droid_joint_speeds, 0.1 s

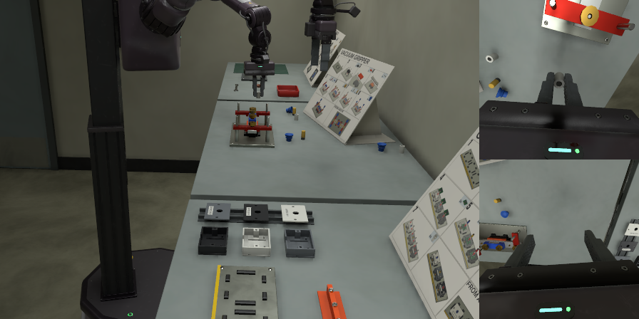R joints 147 45 -145 94 -79 36 129, 493 -350 1155, 0 0 -100, -10 -100 0, 79. L joints 105 32 -116 106 -70 7 -114, 457 126 962, 1 0 -100, -99 11 -1, 15. Torso joints 781. Base. Camera -57 -1633 1390, 23 91 -36, 97 -24 2

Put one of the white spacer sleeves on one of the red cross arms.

[0.01, 0.00, 0.00, 0.00, -0.01, 0.01, 0.00, 0.28, 0.09, -0.22, 0.20, 0.58, -0.10, -0.01, 0.83, 0.91, -0.003, 0.000, 0.000, 0.00]
